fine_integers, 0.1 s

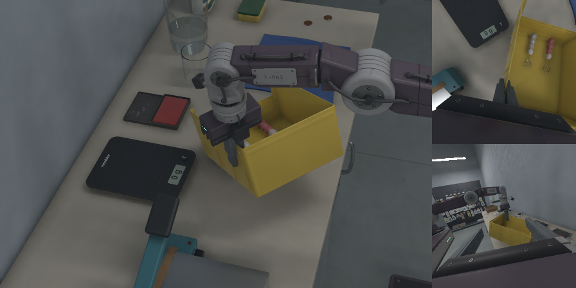R 418 -224 313, 34 94 -7, 94 -34 1, 110. L 587 215 157, -3 -12 -99, -69 -71 11, 3. Camera 289 1208 1209, 23 -68 -70, -96 -29 -4
41770,-22414,31336,-15153,-10773,-14244,11000,58718,21483,15667,27987,-11350,191,281

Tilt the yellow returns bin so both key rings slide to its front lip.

41728,-22446,31344,-15149,-10784,-14256,11000,58399,21462,15689,27751,-11260,348,0
